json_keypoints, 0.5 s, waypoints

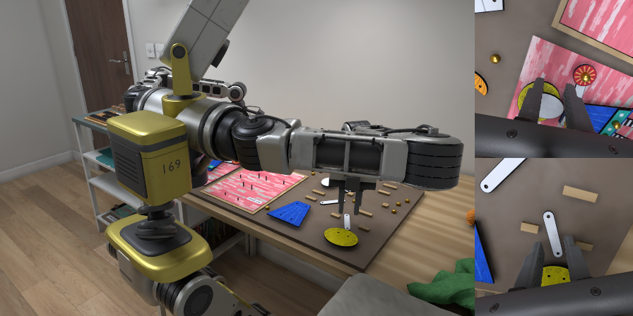R 324 -288 56, 1 0 -100, 52 -85 0, 27. L 421 221 67, 0 -1 -100, -97 -26 0, 27. Base. Camera -427 -668 555, 63 67 -40, 72 -70 -3
{"right": {"points": [322.6, -288.2, 175.8, 311.3, -267.5, 55.8, 335.9, -307.8, 55.8]}, "left": {"points": [420.9, 222.2, 186.7, 398.4, 215.4, 66.7, 443.6, 227.4, 66.7]}, "base": [0.0, 0.0, 0.000]}

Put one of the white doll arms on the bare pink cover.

{"right": {"points": [316.5, -291.8, 174.1, 304.9, -271.3, 54.1, 329.4, -311.6, 54.2]}, "left": {"points": [421.0, 222.2, 186.6, 398.5, 215.5, 66.6, 443.6, 227.4, 66.6]}}
